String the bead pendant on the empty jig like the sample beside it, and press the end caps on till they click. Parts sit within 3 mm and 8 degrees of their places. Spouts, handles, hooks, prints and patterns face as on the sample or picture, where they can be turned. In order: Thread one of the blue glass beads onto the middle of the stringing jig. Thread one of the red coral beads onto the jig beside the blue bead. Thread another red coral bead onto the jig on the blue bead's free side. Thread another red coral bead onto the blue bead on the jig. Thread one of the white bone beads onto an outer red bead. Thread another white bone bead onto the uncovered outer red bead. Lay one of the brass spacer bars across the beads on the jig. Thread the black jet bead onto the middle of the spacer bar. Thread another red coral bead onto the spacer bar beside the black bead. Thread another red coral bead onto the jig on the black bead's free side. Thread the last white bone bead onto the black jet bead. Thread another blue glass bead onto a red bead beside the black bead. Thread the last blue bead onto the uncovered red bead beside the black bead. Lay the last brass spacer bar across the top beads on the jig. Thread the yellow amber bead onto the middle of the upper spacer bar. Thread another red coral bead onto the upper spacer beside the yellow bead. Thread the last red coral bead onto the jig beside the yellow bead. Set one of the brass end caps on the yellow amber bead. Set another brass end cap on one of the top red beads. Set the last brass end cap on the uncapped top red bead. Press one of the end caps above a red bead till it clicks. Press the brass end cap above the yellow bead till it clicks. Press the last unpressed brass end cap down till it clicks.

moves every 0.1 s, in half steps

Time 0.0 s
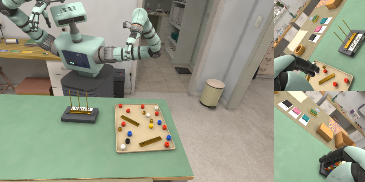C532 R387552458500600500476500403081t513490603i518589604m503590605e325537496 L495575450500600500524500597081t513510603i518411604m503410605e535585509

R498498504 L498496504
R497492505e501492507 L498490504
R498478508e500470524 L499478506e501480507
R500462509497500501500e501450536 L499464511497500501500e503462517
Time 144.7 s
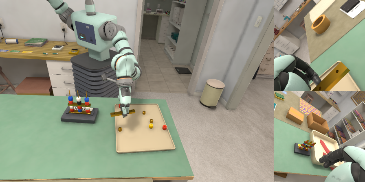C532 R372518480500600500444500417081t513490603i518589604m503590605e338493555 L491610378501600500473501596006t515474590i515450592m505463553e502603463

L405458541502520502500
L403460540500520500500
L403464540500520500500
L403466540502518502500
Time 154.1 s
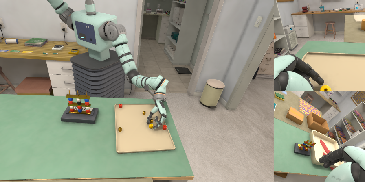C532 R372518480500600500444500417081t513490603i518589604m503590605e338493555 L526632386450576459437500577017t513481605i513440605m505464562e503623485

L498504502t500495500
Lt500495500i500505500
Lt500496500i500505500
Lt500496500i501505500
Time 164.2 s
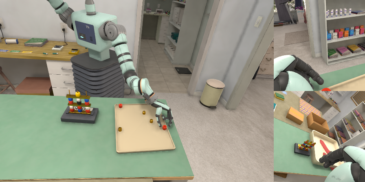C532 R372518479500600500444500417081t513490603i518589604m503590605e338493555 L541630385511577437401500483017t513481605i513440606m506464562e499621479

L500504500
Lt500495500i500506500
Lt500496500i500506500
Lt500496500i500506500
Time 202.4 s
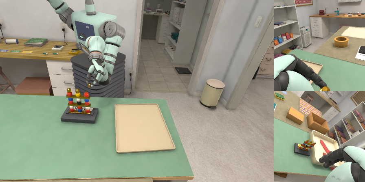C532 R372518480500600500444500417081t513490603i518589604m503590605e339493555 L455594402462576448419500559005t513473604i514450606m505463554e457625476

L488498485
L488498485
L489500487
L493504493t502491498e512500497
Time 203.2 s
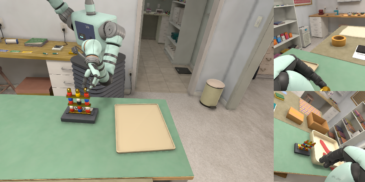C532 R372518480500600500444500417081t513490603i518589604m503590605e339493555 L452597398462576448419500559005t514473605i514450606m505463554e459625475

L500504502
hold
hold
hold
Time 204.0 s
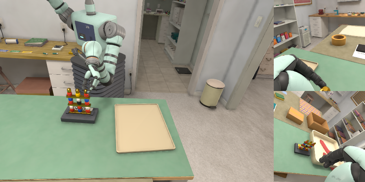C532 R372518480500600500444500417081t513490603i518589604m503590605e339493555 L452598398462577448419500559007t514475605i513448606m505463554e460626476

Lt500502500i500498500
Lt500503500i500497500
Lt500505499i500494499m500500502
Lt499503499m500500504
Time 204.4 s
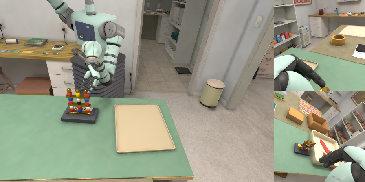C532 R372518480500600500444500417081t513490603i518589604m503590605e339493555 L452598398462577448419500559012t514478605i513444606m505463555e460626476

hold
Lt499501500i499498500m500500505
L500484504t499503500i499497500m500500505
L500472504500500498500t500503500m500501503
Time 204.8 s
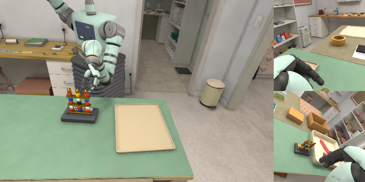C532 R372518480500600500444500417081t513490603i518589604m503590605e339493555 L452596398462577448419500559016t513481604i513440605m505463561e460625476

L498472502505498490500m500500502
L496476502508498483500m500500501
L496482502511498475500
L496486502513498471500
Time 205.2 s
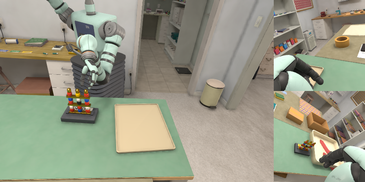C532 R372518480500600500444500417081t513490603i518589604m503590605e339493555 L452593398475585453419508558018t513482604i513439605m505463562e455621471

L496486502513498469500e496480478
L496488502513498469500
L496490502513496469500
L496490502513496469500
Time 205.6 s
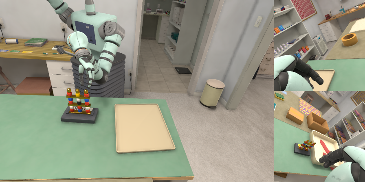C532 R372518480500600500444500417081t513490603i518589604m503590605e339493555 L452591398497593462421521557018t513482604i513439605m505463562e453617467

L496492504513498471500
L496496504511498471500e488492495
L496500504511498475500
L496502504508500481500e490498501
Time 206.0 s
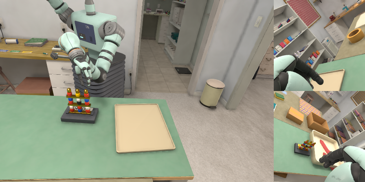C532 R372518480500600500444500417081t513490603i518589604m503590605e339493555 L451591398517594471425532559018t513482604i513439605m505463562e451615465

L498500502505500488500
L500498502
hold
hold
hold
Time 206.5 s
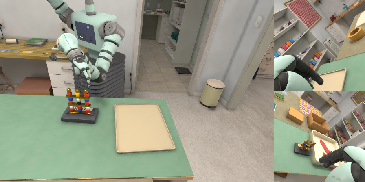C532 R372518480500600500444500417081t513490603i518589604m503590605e339493555 L451592398520594472426533559018t513482604i513439605m505463562e450615466

Lt513494501i500493500m500501504
Lt533479494i501474498m499493525
Lt543462482i504453486m496458543
Lt532449468i507451478m498419528
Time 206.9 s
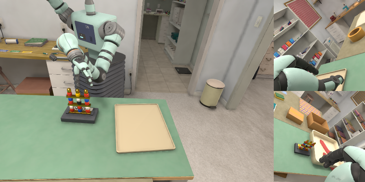C532 R372518480500600500444500417081t513490603i518589604m503590605e339493555 L451592398520594472426533559021t551459596i514406600m504445599e450615466

Lt504447461i506469483m499419503
Lt494464472i506486490
Lt490482487i504494495
Lt494497499i500506505m500498498
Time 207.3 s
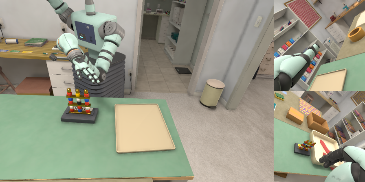C532 R372518480500600500444500417081t513490603i518589604m503590605e339493555 L451592398520594472426533559024t552415564i521382585m503377591e450615466

Lt495510508i494531519m500534514
Lt490523511i493559523m501574502
Lt481534507i495564513m502579472
Lt473538498i499549502m502553461
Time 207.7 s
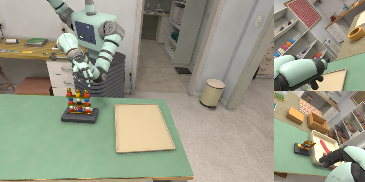C532 R372518480500600500444500417081t513490603i518589604m503590605e339493555 L451592398520594472426533559000t536440574i514442608m504456585e450615466

Lt479528494i501524498m501518471
Lt488516495i500509498
Lm500501495
L500498502t498502498i500503499m500500495
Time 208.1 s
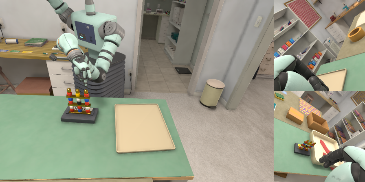C532 R372518480500600500444500417081t513490603i518589604m503590605e339493555 L451592398520594472426533559000t520462569i514458605m505463565e450615466

L500508502t499501499
L500516504t499501499
L500518504t498501498
L500516502
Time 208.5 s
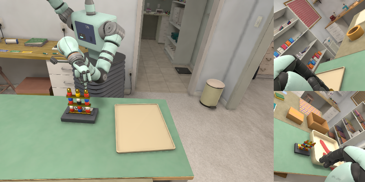C532 R372518480500600500444500417081t513490603i518589604m503590605e339493555 L451596398520594472426533559000t519463568i514459605m505463562e451617467

L500514502
L500518502t499500500
L502522500
L504526498
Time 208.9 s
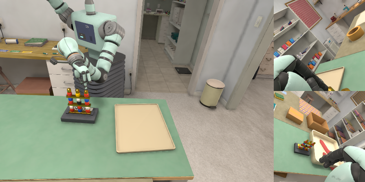C532 R372518481500600499444500417081t513490603i518589604m503590605e339493555 L450596399520593470427534559000t518463567i514455606m505463562e452617468

L506524497
L507520495
L509510495
L509500495i501507498
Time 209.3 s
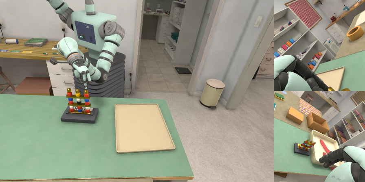C532 R372518480500600500444500417081t513490603i518589604m503590605e339494555 L451596398520594471427534559000t517463567i514457606m505463562e452617468

L506490497i501507498
L502482500i501506498
L500476504
L499478506i500499500
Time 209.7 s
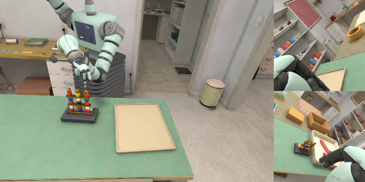C532 R372518479500600500444500417081t513490603i518589604m503590605e339493555 L451593398520594472426533559000t517463567i515463604m505463562e450616467

hold
hold
hold
Li500499500
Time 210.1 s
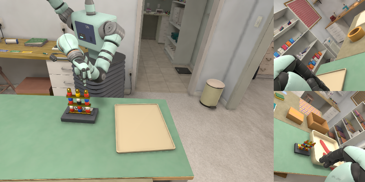C532 R372518480500600500444500417081t513490603i518589604m503590605e339493555 L451592398520594472426533559000t517463568i515463604m505463562e450615466

hold
L492496503
L476496504i500499500
L461502504
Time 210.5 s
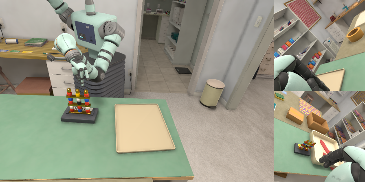C532 R372518480500600500444500417081t513490603i518589604m503590605e339493555 L448592398520594472426533559000t517463568i515463603m505463562e448615466

L458510502
L468514503
L486516503i500499500e506506505
L498514502
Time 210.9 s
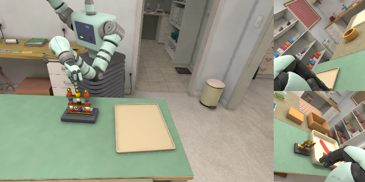C532 R372518480500600500444500417081t513490603i518589604m503590605e339493555 L442596398520594472426533559000t517463568i515463603m505463562e446615468

L502516502
L502522500
L502524498i499499500
L504526498502500500500i499499500
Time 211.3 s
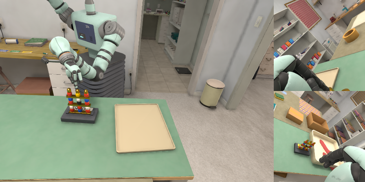C532 R372518481500600499444500417081t513490603i518589604m503590605e339493555 L442596399520593470426534558000t517463568i515460604m505463562e446615468

L504524496i499499500
L506518497i499499500
L508506497i499499500
L508496497
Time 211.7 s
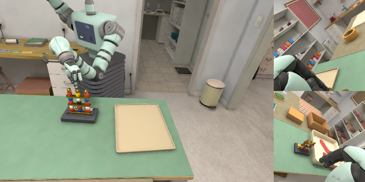C532 R372518480500600500444500417081t513490603i518589604m503590605e339493555 L442596398520594471426534559000t517463567i515462604m505463562e446615468

L506486499
L504478502i499498501
L501476506i500499500
L499482506i500498501
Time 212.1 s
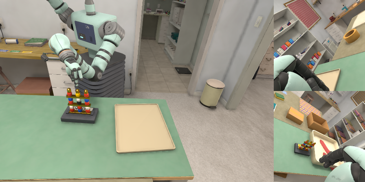C532 R372518480500600500444500417081t513490603i518589604m503590605e339493555 L442593398520594472426533559000t517463567i515461604m505463562e444614467

hold
hold
hold
hold
